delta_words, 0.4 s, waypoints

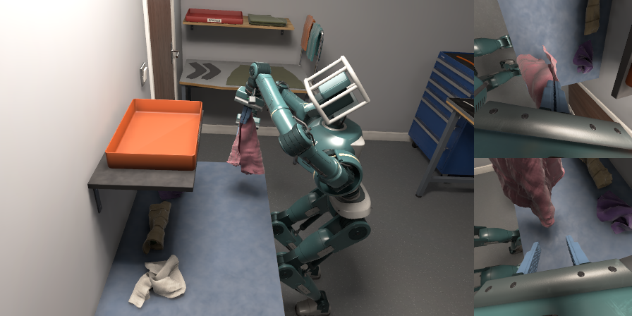R 80 840 1385, -16 75 -64, -99 -13 10, 51. L 64 627 1194, -20 98 6, -92 -21 33, 2. Base. Camera 1028, 3 56 83, 100 -6 0

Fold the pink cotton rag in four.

R right 0 L right 4 near 1 tipnear 5 cw 17 tipleft 1 close 1 B500500500
